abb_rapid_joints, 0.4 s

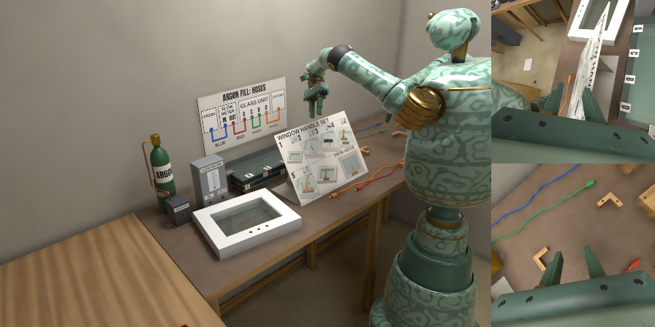R joints 105 56 -116 136 -158 104 -97, 406 -269 169, 42 -25 -87, -50 -86 1, 38. L joints 124 3 -141 63 -102 140 -117, 480 202 306, -43 50 -75, 87 -1 -50, 34. Torso joints 400. Base. Camera -443 1248 749, 73 -53 -43, -61 -78 -9
T_ROB_R: MoveAbsJ [104.9,55.5,-116.0,136.3,-158.5,103.9,-96.8], vmax, fine, tool0;
T_ROB_R: g_MoveTo 37.6;
T_ROB_L: MoveAbsJ [123.8,3.3,-140.9,62.6,-101.9,139.9,-117.5], vmax, fine, tool0;
T_ROB_L: g_MoveTo 34.1;
Set_torso [400.4];
Set_base [0.0,0.0,0.0];

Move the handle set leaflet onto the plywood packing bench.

T_ROB_R: MoveAbsJ [105.0,55.8,-116.1,136.5,-158.5,103.9,-96.8], vmax, fine, tool0;
T_ROB_L: MoveAbsJ [123.9,3.3,-140.8,62.9,-101.9,140.0,-117.3], vmax, fine, tool0;
Set_base [33.2,16.2,-1.9];
